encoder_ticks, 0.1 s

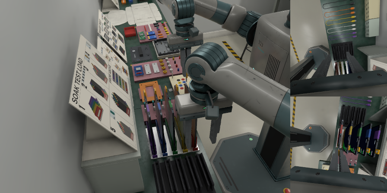R joints 115 28 -85 117 116 -86 4, 459 -40 320, 0 15 -99, 100 -6 0, 5. L joints 120 53 -94 103 -67 106 -41, 543 326 354, 0 0 -100, 100 -6 0, 60. Torso joints 624. Camera 720 712 893, -8 -75 -65, -97 20 -11
3351,2371,1078,3377,3370,1071,2093,5,3414,2647,983,3215,1280,3248,1584,60,624

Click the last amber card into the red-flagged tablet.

3344,2343,1072,3371,3354,1089,2110,0,3415,2647,983,3216,1281,3248,1585,60,624
